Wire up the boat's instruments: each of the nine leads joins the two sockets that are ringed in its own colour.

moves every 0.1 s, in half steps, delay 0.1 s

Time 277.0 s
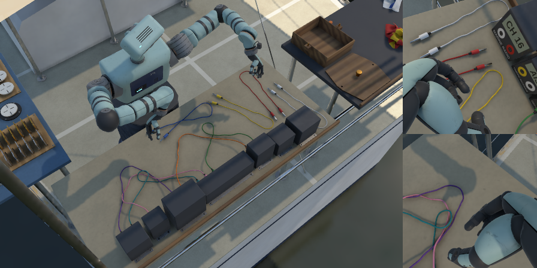C557 R435864480512559420422555529018t513518605i513561605m505537562e398806464 L554853555481550416435429473018t514482590i514439592m505463562e514834651

R517530562512526519500e568538525
R512534561512528519500e560538525
R508536560512528517500
R505538557514528517500
R502542554515528516500
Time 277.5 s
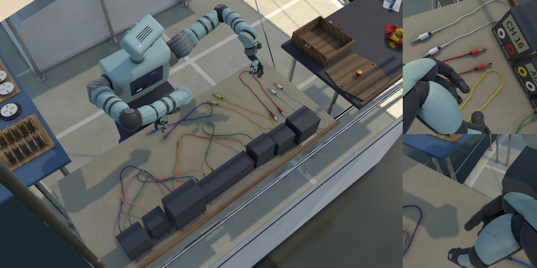C557 R438873497479565427424536554018t513518605i513561605m505537562e417817471 L553853555481550416435429473018t514482590i514439592m505463562e514833651

R497544551517528516500
R493546552517530516500
R488550550517530514500
R483554547518528511500
R480558544520528511500
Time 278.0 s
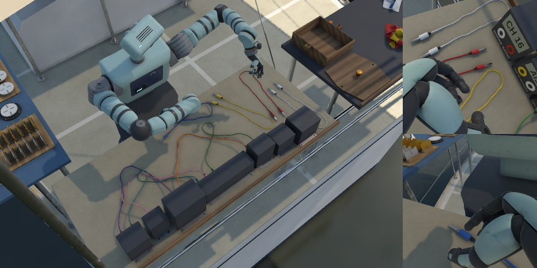C557 R437886512450569448438515577018t513518605i513561605m505537562e422840472 L553853555481550416435429473018t514482590i514439592m505463562e514833651

R478556538520526511500
R484534524512516507500
hold
hold
hold
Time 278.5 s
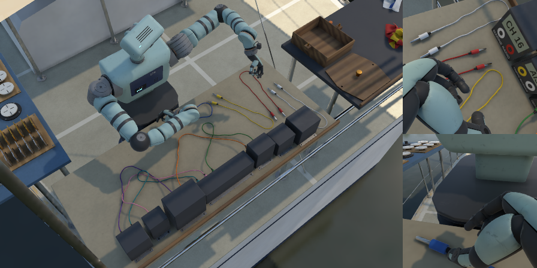C557 R433898521437570467453500588018t513518605i513561605m505537562e418858471 L553853555481550416435429473018t514482590i514439592m505463562e514833651

hold
R496498499
L496496499
L493496498
hold
